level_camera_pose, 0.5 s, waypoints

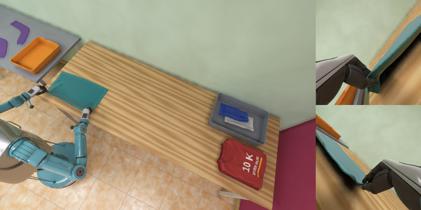R -464 1237 526, 4 83 55, 7 -56 83, 0, tips 14 38 125, 22 51 126, 5 44 122. L -874 1238 710, 18 82 54, -48 56 -68, 0, tips 17 -35 125, 21 -50 125, 8 -49 127. Base. Camera 1296, 7 90 44, 100 -8 0
R384809381504583555507444583000t500500500i500500500m500500500 L282809427518582554452556432000t500500500i500500500m500500500 B500500500

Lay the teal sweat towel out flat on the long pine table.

R381813376502585552505448585000t504531486i497477489m500496498 L279813422517584551449552431000t502468486i498520490m497511493
